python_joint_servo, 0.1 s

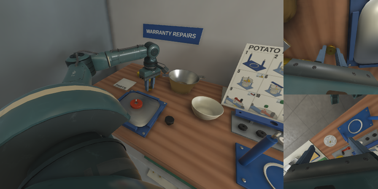R joints 119 49 -86 92 -68 115 -131, 433 -258 1054, 0 0 -100, 0 100 0, 110. L joints 76 79 -72 91 87 -94 105, 428 488 821, 1 0 -100, -100 -6 -1, 29. Torso joints 248. Base. Head 55 38. Camera 79 71 1189, 46 65 -61, 82 -58 0
right.servo_j([2.078, 0.851, -1.498, 1.608, -1.192, 2.000, -2.287])
right.gripper.move(0.110)
left.servo_j([1.321, 1.372, -1.254, 1.586, 1.520, -1.634, 1.835])
left.gripper.move(0.029)
torso.move(0.248)
base.move(0.000, 0.000, 0.000)
head.move(0.956, 0.656)

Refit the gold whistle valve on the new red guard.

left.servo_j([1.382, 1.363, -1.206, 1.580, 1.530, -1.742, 1.836])
left.gripper.move(0.000)
head.move(0.955, 0.656)
